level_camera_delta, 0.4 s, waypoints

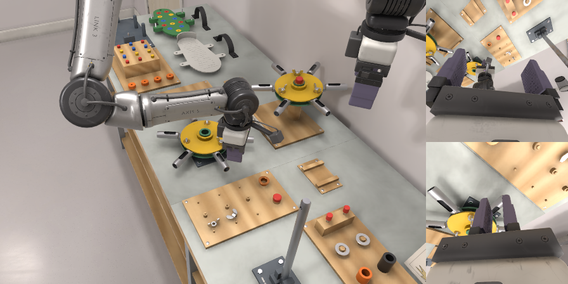R 62 662 670, 0 100 -1, -26 -1 -97, 20. L 282 381 566, 0 100 0, -37 0 -93, 94. Base. Camera 756, 0 68 73, 100 0 0

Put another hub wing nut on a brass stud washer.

R475500397500438500500 L499500500500500500500 B500500500
